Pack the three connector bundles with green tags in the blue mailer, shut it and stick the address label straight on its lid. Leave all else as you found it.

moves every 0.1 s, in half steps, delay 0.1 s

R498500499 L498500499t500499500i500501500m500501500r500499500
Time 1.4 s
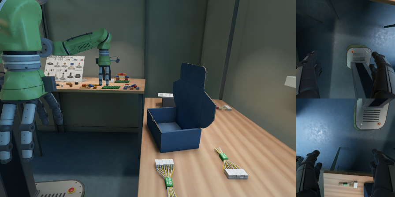C517 R442547328500600500487500599126t518426647i518574647m482574647r482426647e377501365 L440547485500600500513500401126t518574647i518426647m482426647r482574647e368500463

R501498498t500506500i500494500m500494500r500506500 L498500499500516500500t500494500i500506500m500506500r500494500
R501496496500498500500t500512500i500489500m500489500r500511500 L498498499500540500500t500488500i500512500m500512500r500488500
R504494495500496500500t500511500i500489500m500489500r500511500 L500498500500566500500t500489500i500511500m500511500r500489500
R506492494500494500500t500509499i500490499m500490499r500510499 L499500502500586500500t500491500i500511500m500511500r500489500
R509492492500492500500t500506500i500489500m500489500r500511500 L497500501500598500500t500494500i500511500m500511500r500489500
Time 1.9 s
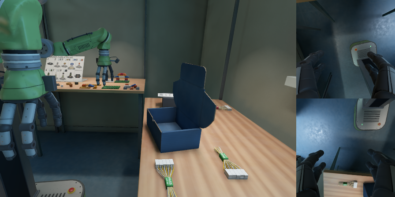C517 R443546327500600500485500599107t518438647i518562647m482562647r482438647e378501365 L440547485500600500478500402107t518561647i518439647m482439647r482561647e368501463

R511490491500492500500t500505500i500489500m500489500r500511500e508496496 L498500499500602500500t500495500i500511500m500511500r500489500e504520501
R514488490500490500500t500505500i500488500m500488500r500512500 L498498499500604500500t500495500i500511500m500511500r500489500
R514486488500490500500t500507500i500489500m500489500r500511500 L497498501500604500500t500493500i500511500m500511500r500489500
R518484485500488500500t500508500i500489500m500489500r500511500 L497498501500602500500t500492500i500511500m500511500r500489500
R518486485500488500500t500508500i500488500m500488500r500512500 L498500499500602500500t500492500i500511500m500511500r500489500
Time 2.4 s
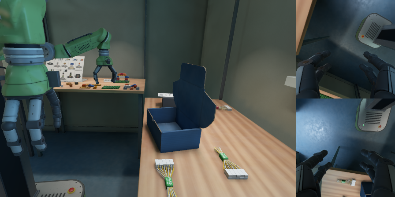C517 R447543324500600500477500597080t518448647i518545647m482545647r482455647e382499363 L440547485500600500409500459080t518551647i518455647m482455647r482545647e369505463

R518486485500488500500t500509500i500489500m500489500r500511500 L498500499500602500500t500491500i500512500m500512500r500488500e502500501
R517486487501488498500t500509500i500495500m500495500r500505500 L500500500500602500500t500491500i500512500m500512500r500488500
R517486487501488498500t500509500i500496500m500496500r500504500e510496495 L497500501499602502500t500491500i500512500m500512500r500488500e500494500
R515486486498488499500t500502500 L497500501500602500500t500489500i500511500m500511500r500489500
R515484486498488499500t500507499i500486497m500486497r500514497 L498498499500602500500t500488500i500506500m500506500r500494500
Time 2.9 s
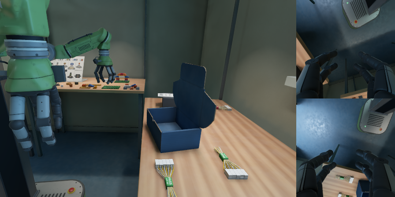C517 R452540321500600500466500594055t518462647i518533647m482533647r482467647e388496359 L440547485500600500412500548048t518537647i518473647m482473647r482527647e370506463

R515484486500486500500t500503500i500499500m500499500r500501500 L498500499500604500500t500487500i500504500m500504500r500496500
R515484486500488500500t500505500 L497498501500604500500t500496499i500507498m500507498r500493498
R515484486500488500500 L497498501500602500500t500488496i500520493m500520493r500480493
R514484488501488498500 L498498499500602500500t500498500i500501500m500501500r500499500
R513482487501488498500 L498500499500602500500t500491498i500508497m500508497r500492497
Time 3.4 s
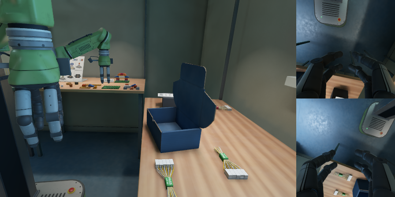C517 R457536317500600500455500589047t518468647i518531647m482531647r482469647e393493356 L440547485500600500486500599015t518520645i518489643m482489643r482511643e370509463

R513482487498488499500 L497500501500602500500t500501502i500490503m500490503r500510503
R514482488498488499500 L497498501500602500500
R512484489500488500500 L498500514500580500500
R512484489500490500500 L497500535501546503500
R509486490500492500500 L489498561501524503500t500501500
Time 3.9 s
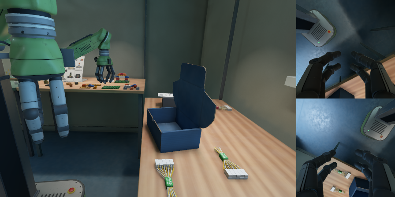C517 R460532313500600500446500584047t518468647i518531647m482531647r482469647e397490353 L440547487500600500562500578024t518520647i518480646m482480646r482520646e372511464

R508488494500492500500 L475494584502520501500
R504490495500494500500 L466492581502520501500
R503492497500496500500 L461488561501516498500
R501494498 L468490534499510497500
hold
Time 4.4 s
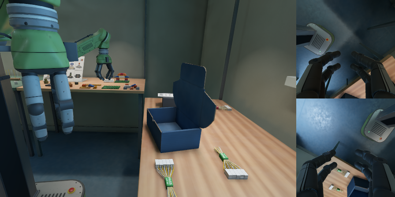C517 R463530312499600500441499581047t518468647i518531647m482531647r482469647e400488351 L433545505500600500575500567025t518521647i518479646m482479646r482521646e373511466

hold
hold
hold
B502500500
B508500498
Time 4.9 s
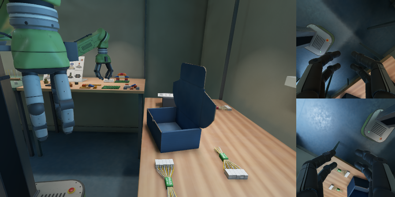C517 R463530312499600500441500581047t518468647i518532647m482532647r482469647e400488351 L433545505500600500575500566025t518521647i518479646m482479646r482521646e372510466

R498498499 B516500496
L502500501 B525500494
B533501493
B540501491
B545500489
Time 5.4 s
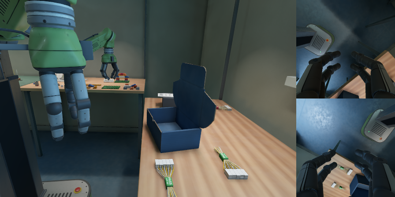C517 R472529311500600500443500582047t518468647i518532647m482532647r482469647e409488352 L445544505500600500576500564025t518521647i518479646m482479646r482521646e383510467

B550500488
B554500488
B557500487
B559500486
B560501486
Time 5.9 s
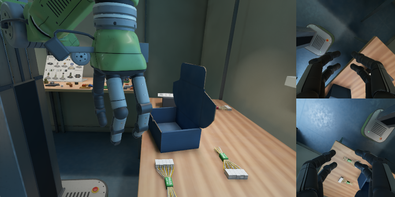C517 R495530309500600500447500585047t518468647i518532647m482532647r482469647e433488353 L477545504500600500579500561025t518521647i518479646m482479646r482521646e412510469

B559501486
B557500487
B554500487
B550500489
B545501490
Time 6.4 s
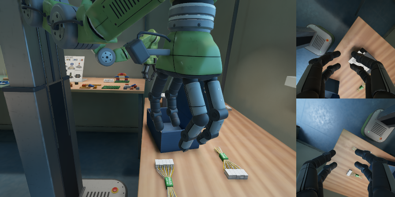C517 R520530306499600500451500587047t518468647i518532647m482532647r482469647e460488352 L512545502500600500582500557025t518521647i518479646m482479646r482521646e445510470

B539500491
B532500492
B524500494
B516501496
B508500498
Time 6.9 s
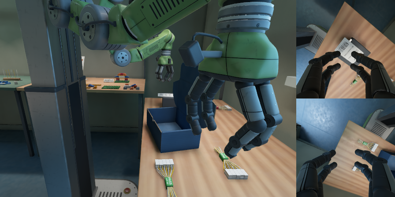C517 R535530304499600500453499589047t518468647i518532647m482532647r482469647e477488352 L532545500500600500584500555025t518521647i518479646m482479646r482521646e465510469

hold
hold
hold
hold
hold
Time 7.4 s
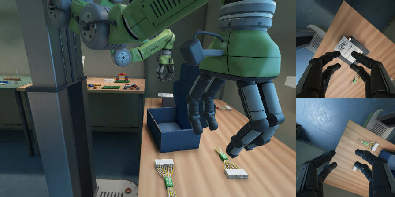C517 R534530304500600500454500589047t518468647i518532647m482532647r482469647e479488352 L532545499500600500584500555025t518521647i518479646m482479646r482521646e467510469

hold
hold
hold
hold
R494508509500492500500t500504500i500496500m500496500r500504500
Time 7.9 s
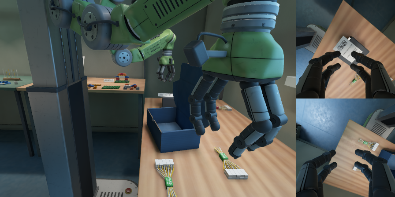C517 R535530304499600500454500589047t518468647i518532647m482532647r482469647e479488351 L533545499500600500584500555025t518521647i518479646m482479646r482521646e468510469

R491522517500482500500t500505500i500495500m500495500r500505500
R489534529500472500500t500505500i500495500m500495500r500505500
R486542534500466500500t500504499i500494499m500494499r500506499
R483546538500462500500t500512497i500483495m500483495r500517495
R483548538500460498500t500501500i500499500m500499500r500501500
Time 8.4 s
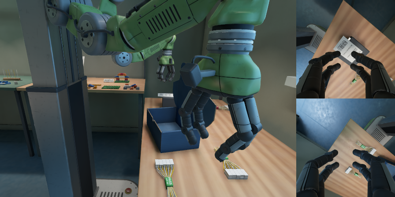C517 R533538309499600500436499577033t518475646i518524646m482524646r482476646e475491355 L533545499500600500584500555025t518521647i518479646m482479646r482521646e468510469

R483548538500462498500i500504501m500504501r500496501
R481548537500462500500i500508502m500508502r500492502
R481548537500462500500
R481546537500462500500
R481546539500460500500
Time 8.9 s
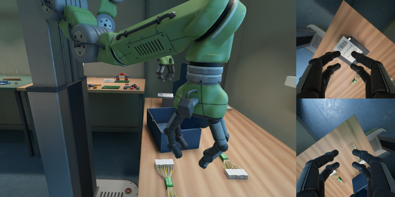C517 R529550319500600500413500550034t518475646i518525646m482525646r482475646e467496362 L533545499500600500584500555025t518521647i518479646m482479646r482521646e468510469

R479546539500460500500
R479544539500462498500
R479544541500462498500
R479546541500462498500
R479544539500464500500e469516517
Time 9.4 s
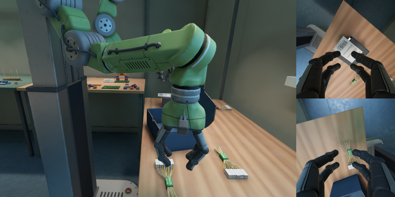C517 R524562330500600500401500516034t518475646i518525646m482525646r482475646e458500368 L533545499500600500584500555025t518521647i518479646m482479646r482521646e468510469

R483536532502470500500e476514512
R486526522502476500500e480512509
R492514513e489508506
Re493506503
R498500500500500500500
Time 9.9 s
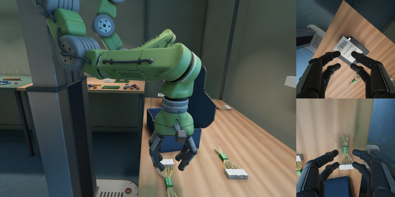C517 R521570336500600500400500495034t518475646i518525646m482525646r482475646e453503371 L533545499500600500584500555025t518521647i518479646m482479646r482521646e468510469

hold
R498504500
R498520498
R500540498500498498500
R501556496
R501560496498498498500
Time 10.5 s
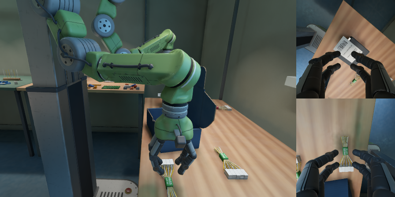C517 R521574336500600500400500495034t518475646i518525646m482525646r482475646e453504371 L533545500500600500584500555025t518521647i518479646m482479646r482521646e468510469

R500554498
R500542500
R498524500
hold
hold
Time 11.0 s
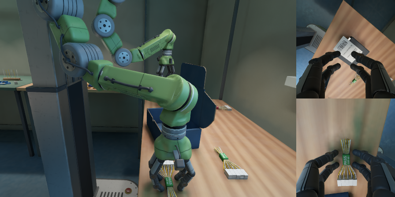C517 R521586335500600500400500494034t518475646i518525646m482525646r482475646e454507370 L533545499500600500584500555025t518521647i518479646m482479646r482521646e468510469

Rt500502500i500498500m500498500r500502500 Lt500503500i500497500m500497500r500503500
Rt500508500i500492500m500493500r500508500 Lt500505500i500495500m500495500r500505500
Rt500511500i500489500m500489500r500511500 Lt500504500
Rt500511500i500489500m500489500r500512500
Rt500504500i500495500m500494500r500505500
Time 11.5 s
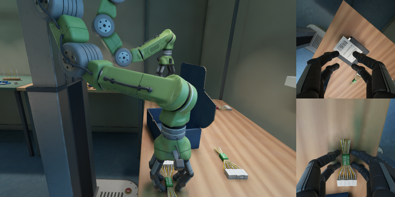C517 R521586335501600500400501494021t518482646i518519646m482520646r482481646e454507371 L533545499500600500584500555034t518525647i518475646m482475646r482525646e468510469

Ri500499500m500499500r500501500
Rt500505498i500492497m500492497r500508497
Rt500511496i500485494m500485494r500515494
R500498502t500514494i500480491m500480491r500520491 L503500496
R509484508503498505500 L514506486500504500500
R524466514505498509500i500482492 L529514472500508500500
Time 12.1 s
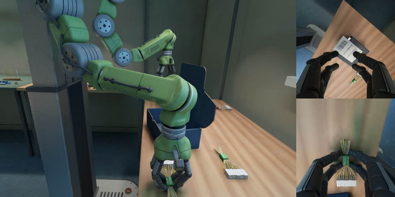C517 R521586336500600500400500494011t519487646i518514646m482515646r482486646e454507371 L533545499500600500584500554035t518526647i518474646m482474646r482526646e468510469

R547448520509500518500 L548522457500514500500e522498502
R564436527512500524500e551486476 L562528444500518500500e528490501
R565422533512498524500e595474467 L571532437500518498500
R552420541510498524500e583464478 L574536435500520498500
R533420558508500513500e543464495 L572532435498520498500
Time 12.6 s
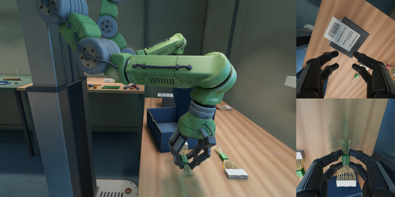C517 R534571343483598508402484492010t519487646i518514646m482515646r482486646e469504364 L548552486499600500591500542035t518526647i518474646m482474646r482526646e475510470

R509432579506500501500e498478512 L570534435498520498500
R488450593502500490500 L570532437498518498500
R481466602499500482500 L570532437500520498500
R478484606498500477500 L572530435500520498500
R480496606498500475500 L572532435498520498500
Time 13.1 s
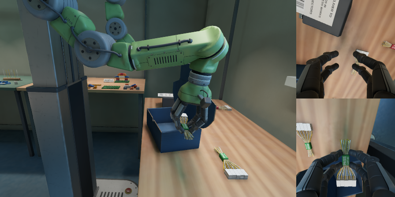C517 R535557365489599508401489491010t519487646i518514646m482515646r482486646e467500367 L567561469499600501597501525035t518526647i518474646m482474646r482526646e490510468

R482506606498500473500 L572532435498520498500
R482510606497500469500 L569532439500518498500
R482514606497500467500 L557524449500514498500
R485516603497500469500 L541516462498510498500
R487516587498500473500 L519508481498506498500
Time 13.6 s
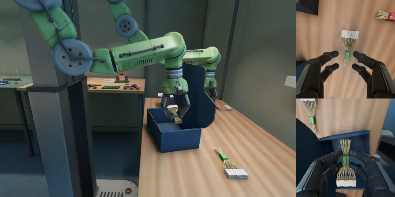C517 R532559392514599503401514491010t519487646i518514646m482515646r482486646e451505365 L585569454499600501599501510035t518526647i518474646m482474646r482526646e507503462

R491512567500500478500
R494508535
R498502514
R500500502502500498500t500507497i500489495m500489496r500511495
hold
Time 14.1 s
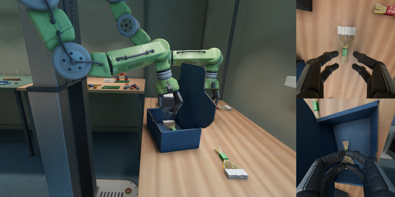C517 R531562404526597502404526491000t518494643i518505643m482506642r482495643e450508361 L586570453500600500600500508035t518526647i518474646m482474646r482526646e510502461

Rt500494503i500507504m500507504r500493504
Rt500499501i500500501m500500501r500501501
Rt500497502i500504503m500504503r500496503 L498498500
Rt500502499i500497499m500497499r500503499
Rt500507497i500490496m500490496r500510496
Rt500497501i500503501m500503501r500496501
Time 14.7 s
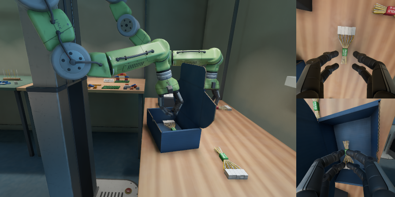C517 R531562404526596503404526491001t519491646i518508645m482509645r482492645e450508361 L586570453500600500600500508035t518526647i518474646m482474646r482526646e510502461

R501512504500498502500t500490502i500511502m500510502r500489502 L496512499500502500500
R506534513499494504500t500487502i500515502m500514502r500485502 L494532497500506500500
R508556522499490506500 L494550497500508500500
R512570526499488508500r500494500 L495560495500508498500
R513570520499492506500r500498500 L496558497500506498500
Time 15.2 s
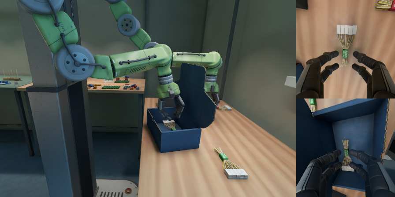C517 R532568406524597503404524487022t519481647i518519647m482519647r482481647e453509363 L586576452499600500600501505035t518526647i518474646m482474646r482526646e510502461

R512564512 L496548499
R508550503502498500500 L498528500
R504536501 L496512499
R500520500
R500510500
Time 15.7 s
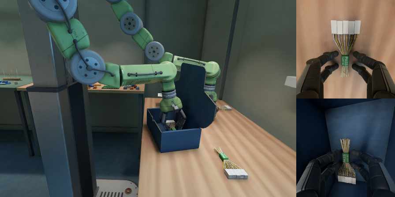C517 R535584409520598504404521483025t519479647i518521647m482521647r482479647e458512366 L586586452500600500600500502035t518526647i518475646m482474646r482525646e512501460

hold
hold
Rt500502500r500501500 Lt500499500
Rt500506500i500494500m500494500r500506500 Lt500493499i500506500m500505500r500495500
Ri500490500m500490500r500510500 Lt500488499i500511500m500511500r500489500
Rt500506500i500494500m500495500r500505500 Lt500488500i500511500m500511500r500489500
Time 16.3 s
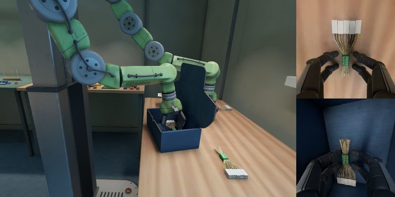C517 R535585409520598504404521483022t519482647i518520646m482520647r482481647e458512366 L585586452500600500600500502032t518523647i518476646m482475646r482525646e512501460

Rt500505500i500495500m500501500r500501500 Lt500496500i500510500m500511500r500489500
Rt500505498i500495498m500494498r500508497 Lt500502500i500499500m500504500r500495500
Rt500509495i500487494m500485494r500515493 Lt500498500i500502500m500501500r500499500
Rt500514493i500480490m500478490r500522490 Lt500491498i500509497m500508497r500493497
Rt500511495i500484493m500482493r500518493 Lt500487495i500517493m500516493r500485493
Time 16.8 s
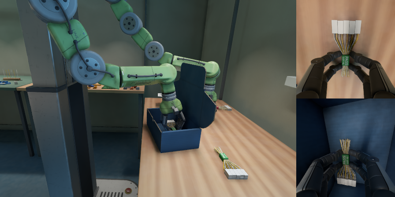C517 R535585409520598504404521483012t519486647i518514646m482516646r482485647e458512366 L585586452500600500600500502017t518516647i518483647m482485647r482514647e512501460

R498498500i500484493m500482493 Lt500486493i500522490m500521490r500480490
Rt500511495r500518493 Lm500520491r500481492
R500494498i500483493m500482492r500519492 L498492500t500487494i500521491r500482492
R501488494498502498500 L498478500i500520492m500519492
R502486488499506496500t499512495i500482492m500481492 L498456500
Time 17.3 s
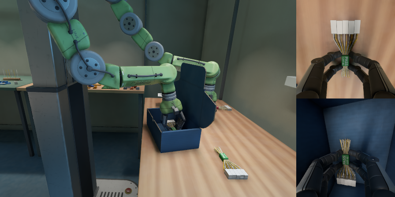C517 R536584409520598504404521483011t519487646i518514646m482515646r482485646e458512366 L585586452500600500600500502013t519513646i518484646m482486646r482513646e512502460

R504490478501512494500 L498438500t500491497i500515495m500513495r500488495
R504500476501512494500m500480491r500520491 L498434500t500490496i500516494m500514494r500487495
R501508480501508494500 L498438500t500489495i500518493m500516493r500485494
R502510488501506496500 L498458500t500487494i500519491m500518492r500483492
L500482500t500486494i500520491m500519492r500482492
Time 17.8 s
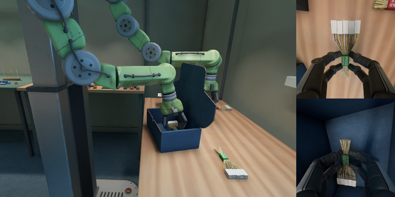C517 R537584404525597502404525491011t518487646i518514646m482515646r482486646e455512365 L585571452501600500600499502013t519514646i518484646m482486646r482513646e508503461

L500496500t500488496i500517493m500516494r500485494
Lt500490497i500514495m500513495r500488496
Lt500490496r500488495
hold
L496498501
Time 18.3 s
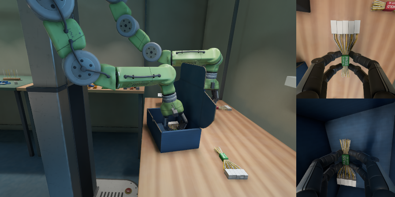C517 R537584404525597502404525492011t518487646i518514646m482515646r482486646e455512365 L586570452500600500600500502014t519514647i518484647m482486646r482513646e509502461

R496498501 L496498499
L496498499
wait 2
Rm500481492r500519492
Rt500506498i500491497m500490497r500509497
Rt500499500i500500501m500500501r500500501
Ri500501500m500501500r500499500
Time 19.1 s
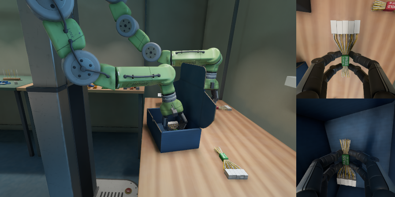C517 R537584404525597502404526492011t518487646i518514646m482515646r482485646e455512365 L585570452500600500600500502014t519514647i518484647m482486646r482513646e508503461

Rt500499499i500501499m500501499r500499499
Rt500498499i500502499m500502499r500499499
Rt500497500i500503500m500503500r500497500
Rt500495500i500505500m500505500r500495500
Rm500503500r500497500
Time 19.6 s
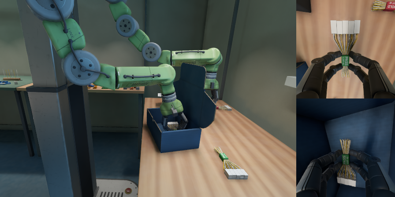C517 R537584404525597502404526492017t519483646i518517646m482518646r482482647e455512365 L585570452500600500600500502014t519514647i518484647m482486646r482513646e508503461

Rt500497500m500501500
hold
R494484497 L491486507
R489462496 L477470516504498503500
R482436489500500502500 L454460531505496505500
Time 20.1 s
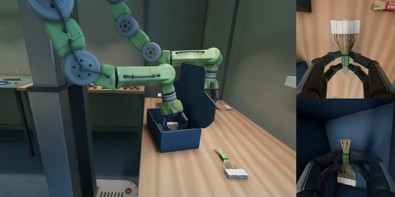C517 R537583404525597502404526492026t519479646i518521646m482521646r482479647e454512364 L585569452500600500600500502014t519514647i518484647m482486646r482513646e508503461

R475416480499500506500 L432456545507492509500t500489495i500516493r500487495
R476408463500500512500 L414456552509490510500t500488494i500518492m500516493r500485494
R478412448501500518500 L406460551510490510500t500486494i500520491m500518492r500483493
R484428428500498524500 L399468546510490510500i500521491
R493448412499498530500 L398474540510490512500t500486494
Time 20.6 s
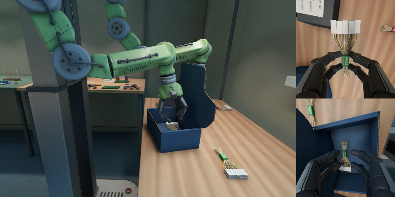C517 R531563397518598503402518492026t519479646i518521646m482521646r482479647e450507363 L567558463494600506599505509013t519514646i518484646m482486646r482513646e494507464

R501468399501498533500 L393478533509490510500
R508486394500500535500 L390480524509488510500
R514502393499500532500 L387482511507488507500
R522512394499500530500 L387484499507490507500
R532520396500498524500 L388490477505490505500
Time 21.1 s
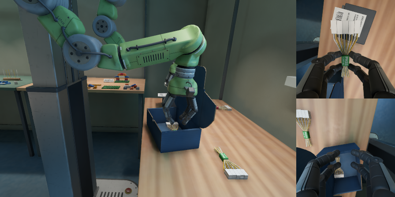C517 R531556372491599504401491491026t519479646i518521646m482521646r482479647e460502368 L539552471487598513598510519013t519514646i518484646m482486646r482513646e472507466

R541524401499500520500 L398494454504488503500
R557524414498500512500 L416498431500488500500
R576520434 L438502410498490498500
R592514461497500495500 L463506396494492497500
R601510489496500489500 L484508390493494495500
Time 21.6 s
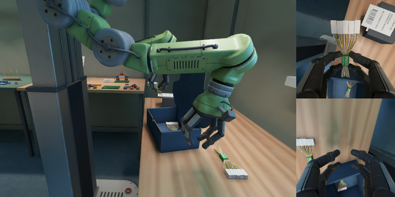C517 R544562349475597505403476490026t519479646i518521646m482521646r482479647e484498362 L516550457487598514595509528013t519514646i518484646m482486646r482513646e452502469

R603510513496500487500 L505510387493494495500
R603512529496500489500 L517512387491494494500
R592516546493500491500 L525516389489494494500
R574524563 L530518392489496492500
R543522568495500493500 L534522394491496492500
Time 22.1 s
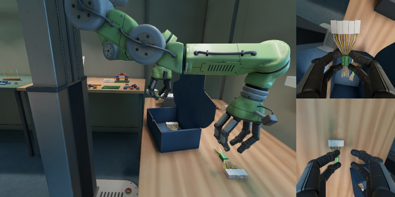C517 R570566352482598502402482491026t519479646i518521646m482521646r482479647e505496361 L518554429491599508594506533013t519514646i518484646m482486646r482513646e460503467

R512512563495500493500 L536526397489496492500
R492506545497500493500 L529528410489496492500
L520526428491498492500
R495498505 L512518453
L506508479496500497500
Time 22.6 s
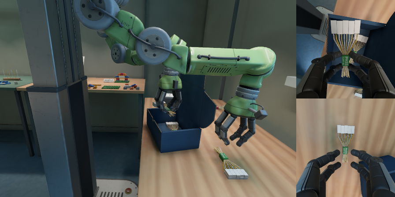C517 R575569365486599498401486491026t519479646i518521646m482521646r482479647e507497367 L527560405497600501593502535013t519514646i518484646m482486646r482513646e472505456

hold
Lt499489495i501515494m501512495r501489496
L498498502i501515494m501512495r501489496
Li501515494m501512495e497460504
Li501515494m501512495e497460504
